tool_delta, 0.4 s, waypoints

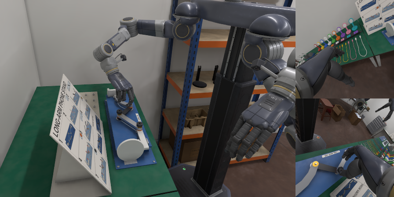R -78 474 854, 0 100 0, 80 0 -61, 39, tips 15 20 124, 24 74 125, 7 74 125, -10 41 66, -22 39 59. L 271 334 421, 0 100 0, 87 0 50, 96, tips 15 12 123, 21 -106 124, 4 -106 125, -13 -107 122, -28 -104 102. Base. Camera 613, 3 47 88, 100 -6 0

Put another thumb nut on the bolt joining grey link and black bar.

R479382511500500555501t500500500i500499500m500500500r500500500l501500499 L500500500500500500500 B500500500
